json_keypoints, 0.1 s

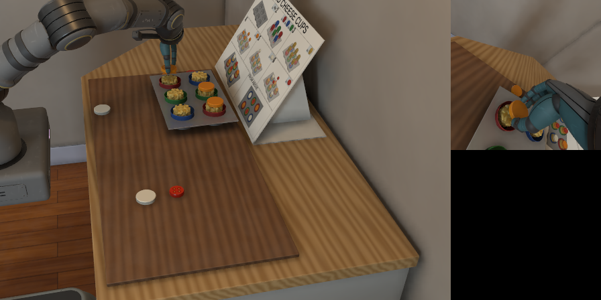R 499 248 93, 0 0 -100, 28 96 0, 32, tips 13 16 104, 18 61 105, 3 60 105. Base. Camera 286 -1123 788, 22 79 -57, 97 -25 3
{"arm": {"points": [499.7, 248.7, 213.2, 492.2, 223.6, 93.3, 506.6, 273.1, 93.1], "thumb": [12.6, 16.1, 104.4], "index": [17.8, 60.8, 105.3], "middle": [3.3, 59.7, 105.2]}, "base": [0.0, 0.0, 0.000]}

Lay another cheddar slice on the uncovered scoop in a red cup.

{"arm": {"points": [501.3, 252.2, 210.7, 496.3, 234.2, 90.7, 506.7, 269.7, 90.6], "thumb": [13.0, 19.8, 103.9], "index": [17.7, 57.6, 104.5], "middle": [3.4, 58.6, 104.6]}, "base": [0.2, 0.1, 0.000]}
